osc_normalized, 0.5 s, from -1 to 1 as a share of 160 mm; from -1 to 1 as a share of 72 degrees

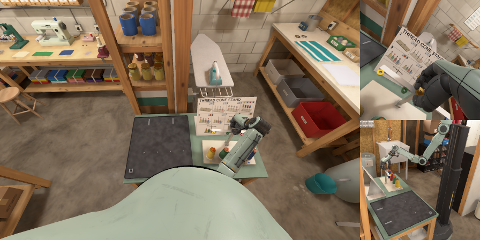R 629 -225 1047, 0 -1 -100, 99 16 0, 20, tips 20 34 147, 30 64 146, 8 82 150, -13 51 67. Base. Head 12 54. Camera 102 16 1806, 57 12 -81, 20 -98 0

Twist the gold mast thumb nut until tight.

[0.000, 0.001, -0.001, -0.005, 0.001, 0.532, 0.69, 0.000, 0.000, 0.000, -0.001, 0.031, 0.020, 0.000, 0.000, 0.000, 0.000, 0.000, 0.000, -0.001, 0.000, -0.001, 0.000, 0.000]
